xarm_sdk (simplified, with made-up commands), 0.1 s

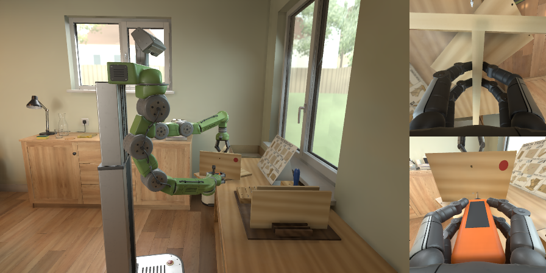R 442 139 823, 42 90 -14, 91 -42 0, 31, tips 19 -23 144, 18 24 145, -18 26 146, -18 -25 146. L 534 383 907, 3 1 -100, -90 43 -2, 7, tips 18 11 145, 18 -12 145, -18 -13 145, -18 11 145. Base. Camera 118 -1211 1362, 17 96 -20, 98 -17 1
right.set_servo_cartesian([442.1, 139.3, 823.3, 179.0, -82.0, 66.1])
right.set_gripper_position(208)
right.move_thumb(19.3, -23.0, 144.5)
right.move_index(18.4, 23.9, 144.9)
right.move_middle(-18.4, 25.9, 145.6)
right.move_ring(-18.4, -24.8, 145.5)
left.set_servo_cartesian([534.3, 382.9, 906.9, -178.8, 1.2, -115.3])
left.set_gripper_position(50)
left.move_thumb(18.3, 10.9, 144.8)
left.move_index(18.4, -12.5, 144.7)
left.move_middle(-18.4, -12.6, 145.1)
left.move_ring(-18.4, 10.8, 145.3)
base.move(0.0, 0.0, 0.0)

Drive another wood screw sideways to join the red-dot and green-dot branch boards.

right.set_servo_cartesian([462.1, 120.6, 859.0, 181.1, -72.8, 64.1])
right.set_gripper_position(110)
right.move_thumb(18.5, 12.3, 125.5)
right.move_index(21.4, -25.8, 113.6)
right.move_middle(-18.4, -24.9, 114.5)
right.move_ring(-18.4, 25.5, 114.3)
left.set_servo_cartesian([528.8, 376.4, 880.6, -179.9, -0.1, -115.4])
left.set_gripper_position(0)
left.move_thumb(18.5, -23.3, 121.8)
left.move_index(18.4, 34.4, 108.0)
left.move_middle(-18.4, 34.4, 108.3)
left.move_ring(-18.4, -36.3, 107.0)
base.move(0.0, -0.1, 0.0)
